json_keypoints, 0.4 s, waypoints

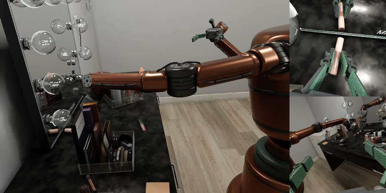R 557 -72 291, -7 99 -12, 100 7 -5, 137. L 721 761 28, 40 42 -82, 58 -81 -12, 18. Camera -116 1161 564, 63 -65 -42, -73 -68 -5
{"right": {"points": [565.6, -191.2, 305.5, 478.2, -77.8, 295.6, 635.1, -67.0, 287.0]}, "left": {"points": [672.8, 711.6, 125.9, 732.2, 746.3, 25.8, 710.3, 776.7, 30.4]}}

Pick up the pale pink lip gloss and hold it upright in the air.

{"right": {"points": [571.3, -181.0, 302.7, 511.9, -64.9, 292.3, 616.0, -59.5, 283.2]}, "left": {"points": [669.7, 699.3, 165.3, 726.6, 737.5, 65.7, 709.8, 760.8, 69.3]}}
